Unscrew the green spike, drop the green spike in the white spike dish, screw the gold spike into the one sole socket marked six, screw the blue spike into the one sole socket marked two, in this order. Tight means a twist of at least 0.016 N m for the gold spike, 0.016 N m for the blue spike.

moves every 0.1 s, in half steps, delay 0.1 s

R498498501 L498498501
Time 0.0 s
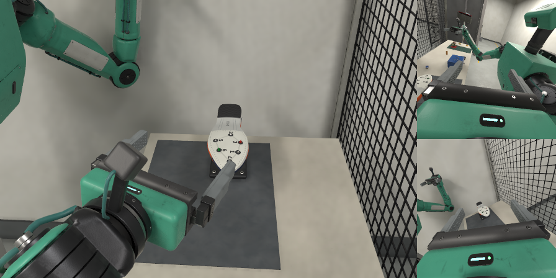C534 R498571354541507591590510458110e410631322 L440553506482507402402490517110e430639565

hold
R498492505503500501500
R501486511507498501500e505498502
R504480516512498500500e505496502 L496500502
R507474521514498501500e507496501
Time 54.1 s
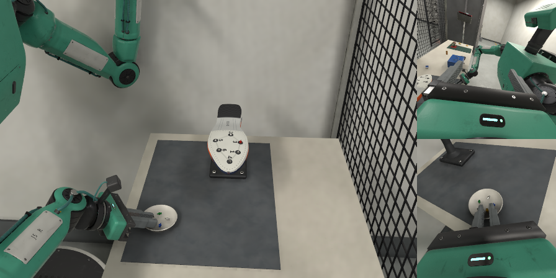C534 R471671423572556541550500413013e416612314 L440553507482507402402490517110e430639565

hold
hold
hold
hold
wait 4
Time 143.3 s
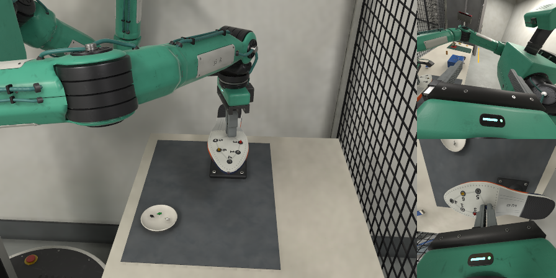C534 R517632455497600496500503600005e464561383 L440553507482507402402490517110e430639566

R497500499498612496500
R497500499495612496500e499492510
R497500499497614495500e499488510
R497500499498614496500
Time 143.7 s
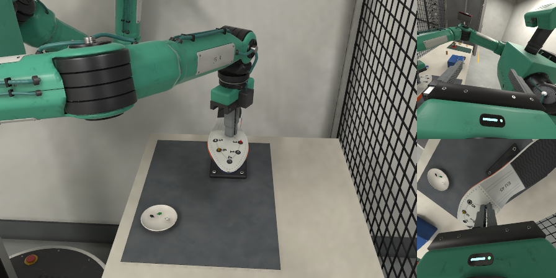C534 R517632455497600496573505568005e464558384 L440553507482507402402490517110e430639565

R497500499498612496500
R497500499497612495500e499488510
R497500499497614495500
R497500499498586496500
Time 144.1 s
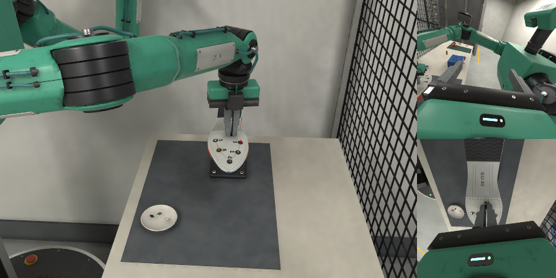C534 R517632455497600497600503491005e464555385 L440553507482507402402490517110e430639566

R497500499499540498500
hold
hold
R497498499500500500500
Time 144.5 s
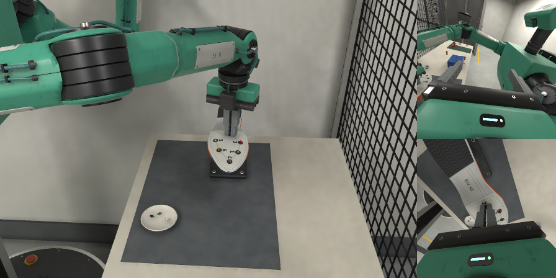C534 R517632455497600497593502463005e463555385 L440553507482507402402490517110e430639566

hold
hold
hold
hold
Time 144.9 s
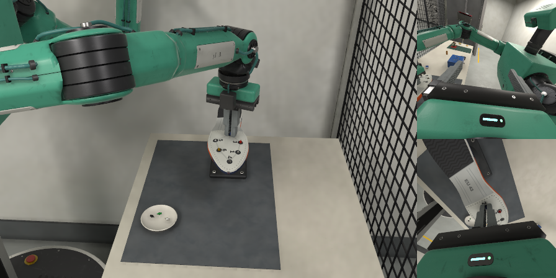C534 R517632455497600496593502463005e463555385 L440553507482507402402490517110e430639566

hold
hold
hold
R497498499500500500515
R497498499500500500507
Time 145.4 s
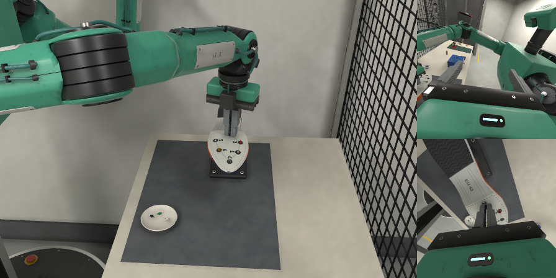C534 R517632455496600496593502463005e463555385 L440553507482507402402490517110e430639566

hold
R498498496
hold
hold
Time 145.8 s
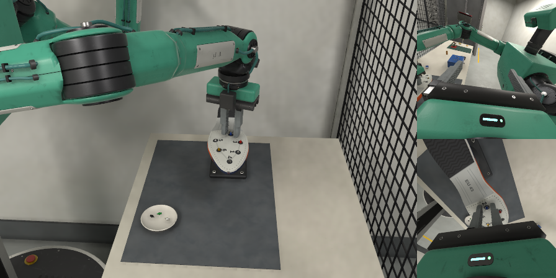C534 R517632455496600496593502463020e463555385 L440553507482507402402490517110e430639566

hold
hold
hold
R497498499500468500500
R497500499503426501500
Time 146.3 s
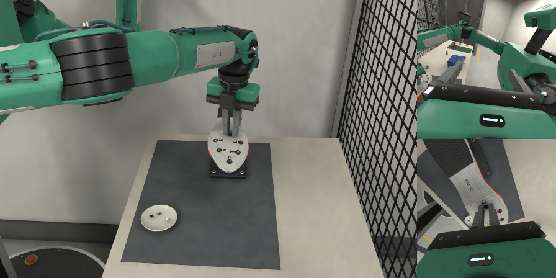C534 R517632455497600496596502472012e464556385 L440553507482507402402490517110e430639566

R496500497504402503500e504516498
R498500496503396505500
R499498498503394505500
R499498498502396504500e503518501
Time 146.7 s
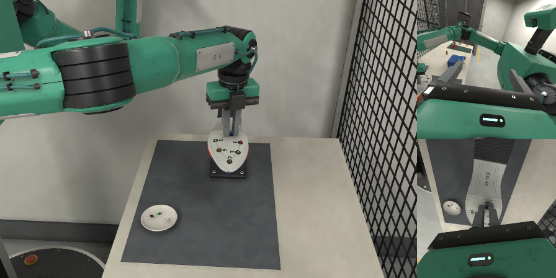C534 R517632455497600496590505544012e464559384 L440553507482507402402490517110e430639566

R499498498504396503500
R496498497505394504500e502512499
R496500497503394505500
R497498499502394504500
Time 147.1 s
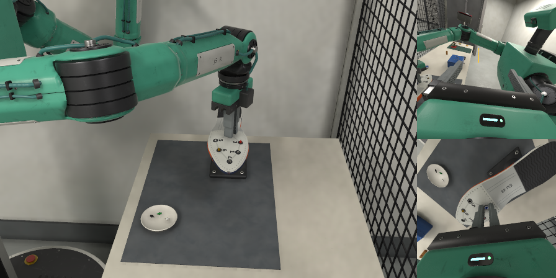C534 R517632455497600497534504594012e464561383 L440553507482507402402490517110e430639566

R497500499504394503500e503514501
R497500499504394503500
R498500496502396504500
R499500498502396504500e501510506
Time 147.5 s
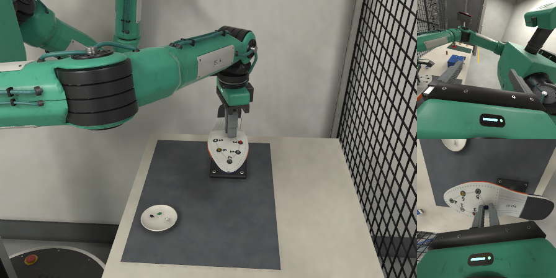C534 R516632455497600497458502591012e465564382 L439553507482507402402490517110e430639565

R499500498502426504500
R497500499501468502496
hold
R499500498500500500497
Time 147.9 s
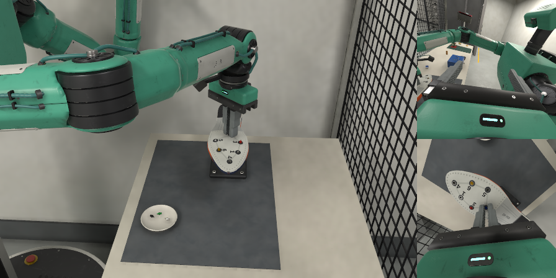C534 R517632455497600497431500572006e464564382 L440553507482507402402490517110e430639566

hold
R497500499502502499500
R497500499501532497497
R497500499498576496504
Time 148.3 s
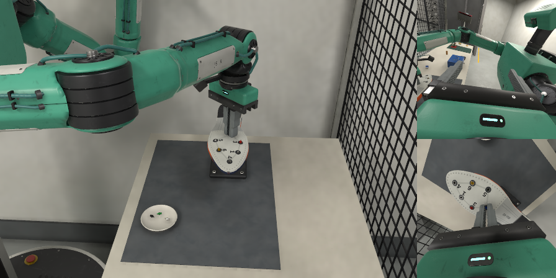C534 R517632455497600497437500577005e464564382 L440553507482507402402490517110e430639566

R497500499496604497500e499494507
R497500499497610495500
R497500499497610495500e499490507
R497500499498608496500
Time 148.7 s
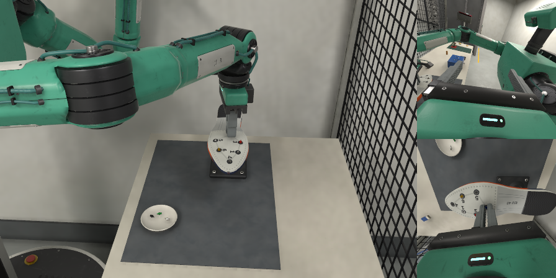C534 R517632455497600496509504600006e464562383 L440553507482507402402490517110e430639565

R499500498499578498500
R499500498499534498500
hold
hold
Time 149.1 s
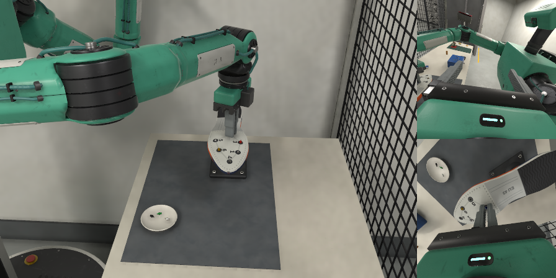C534 R517632455497600496542505590006e464561383 L440553507482507402402490517110e430639566

hold
R497500499499538498500e499494507
R497500499498574496500
R497500499498590496500
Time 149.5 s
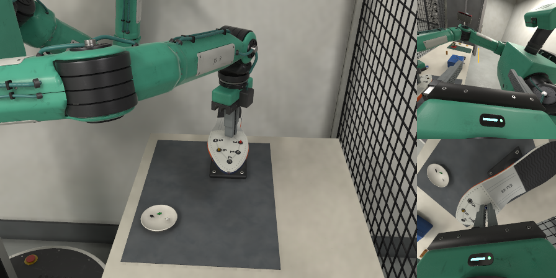C534 R517632455497600496565505576006e464560384 L440553507482507402402490517110e430639566

R498500496498590496500e500492509
R498500496498590496500
R498500496498584496500
R498500496499554498500
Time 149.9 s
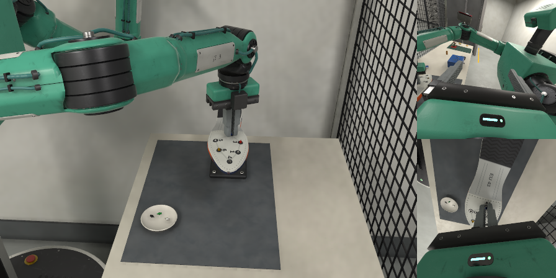C534 R517632456497600496597504522006e464558384 L440553507482507402402490517110e430639566

hold
hold
hold
hold
R498500496499500498514
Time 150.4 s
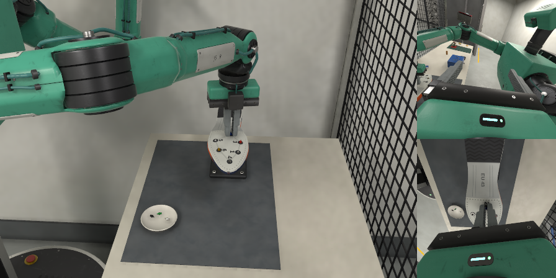C534 R517632456497600497599504513006e464558384 L440553507482507402402490517110e430639566

R498500496499500498505
hold
hold
R498496496
R498490496
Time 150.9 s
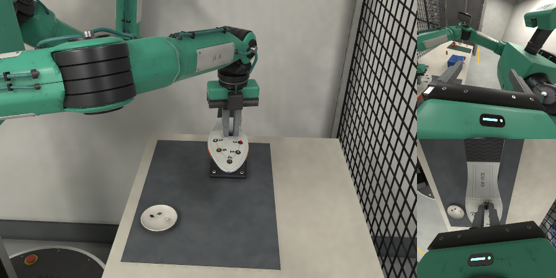C534 R517633455497600496599503513012e464558384 L440553507482507402402490517110e430639566

R495478496501500497500
R491468496504500491500e493472483
R483462493508500482539e488460461
R471458489512498473500
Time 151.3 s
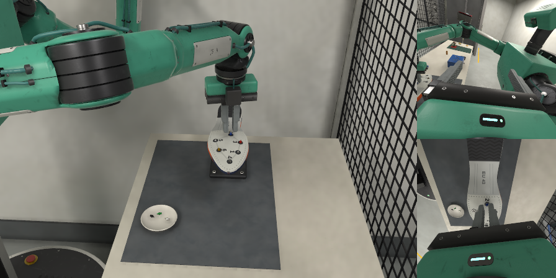C534 R515627455504600499599496513019e462552379 L440553507482507402402490517110e430639566

R464458483513498470500
R461458483514500467500
R462460484514500467500
R462462484516500466500
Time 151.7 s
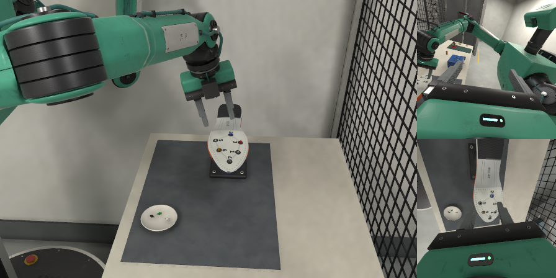C534 R508619452528596509595471512050e457542364 L440553507482507402402490517110e430639566

R466466484513500470500
R472470486510500476500
R475476491508498482500e487502464
R474476494509498484500e504580445
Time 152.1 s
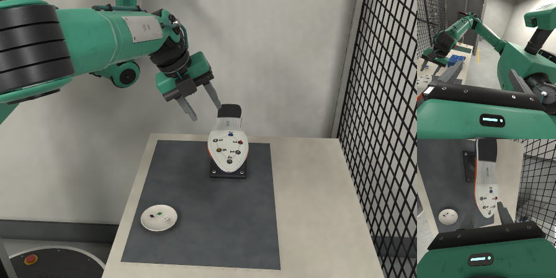C534 R502612449545588517588453509050e452538354 L440553507482507402402490517110e430639566

R474472489508500482500e512634434
R476470481510502481500e506638444
R480470484507502485500e500590466
R483478489504502491500e498548483
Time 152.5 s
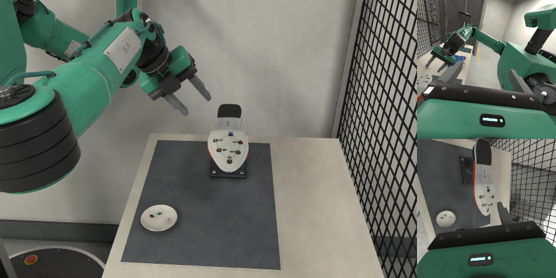C534 R497606447556580522581442505050e453562343 L440553506482507402402490517110e430639566

R489488497e499518494
Re500506500
R499500498
hold
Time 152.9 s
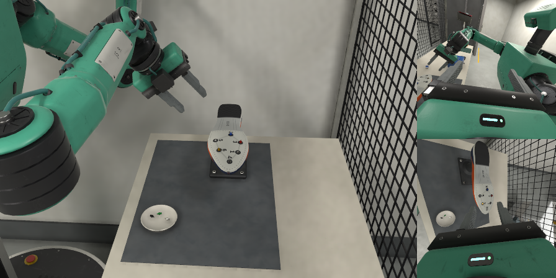C534 R496605446557579522581441505050e453564343 L440553507482507402402490517110e430639566

hold
hold
hold
hold
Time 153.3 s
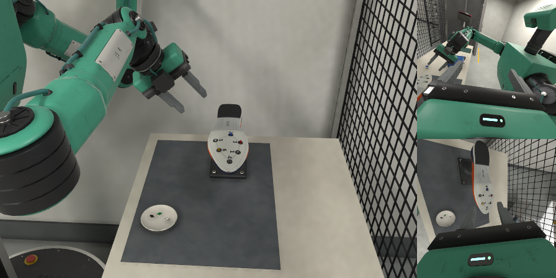C534 R496605446557579522581441505050e453564343 L440553507482507402402490517110e430639566

hold
hold
hold
